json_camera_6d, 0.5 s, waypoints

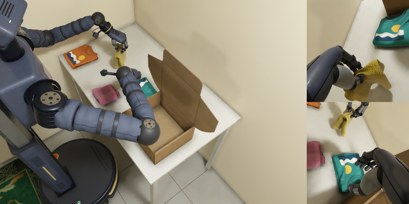R -120 -89 1267, 0 58 81, 16 -80 57, 50, tips 15 14 125, 21 79 126, 4 79 126, -12 80 122, -27 82 109. L -192 -305 1459, 4 59 81, -97 -17 18, 7, tips 13 -32 124, 21 -54 125, 4 -54 126, -13 -48 122, -27 -50 110. Base. Camera 1933, 0 -59 -81
{"right": {"position": [-0.120, -0.089, 1.267], "rotation": [-0.987, -0.129, 0.095, 0.160, -0.803, 0.574], "gripper": 0.050, "thumb": [0.015, 0.014, 0.125], "index": [0.021, 0.079, 0.126], "middle": [0.004, 0.079, 0.126], "ring": [-0.012, 0.080, 0.122], "little": [-0.027, 0.082, 0.109]}, "left": {"position": [-0.192, -0.305, 1.459], "rotation": [-0.242, 0.788, -0.566, -0.969, -0.171, 0.176], "gripper": 0.007, "thumb": [0.013, -0.032, 0.124], "index": [0.021, -0.054, 0.125], "middle": [0.004, -0.054, 0.126], "ring": [-0.013, -0.048, 0.122], "little": [-0.027, -0.050, 0.110]}, "base": [0.000, 0.000, 0.000]}

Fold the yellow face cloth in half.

{"right": {"position": [-0.120, -0.089, 1.268], "rotation": [-0.987, -0.129, 0.095, 0.160, -0.803, 0.574], "gripper": 0.050, "thumb": [0.015, 0.014, 0.125], "index": [0.021, 0.079, 0.126], "middle": [0.004, 0.079, 0.126], "ring": [-0.012, 0.080, 0.122], "little": [-0.028, 0.082, 0.109]}, "left": {"position": [-0.166, -0.318, 1.463], "rotation": [0.044, 0.816, -0.576, -0.997, 0.075, 0.030], "gripper": 0.000, "thumb": [0.016, -0.043, 0.121], "index": [0.021, -0.049, 0.123], "middle": [0.004, -0.050, 0.124], "ring": [-0.013, -0.048, 0.122], "little": [-0.027, -0.050, 0.110]}, "base": [0.000, 0.000, 0.001]}
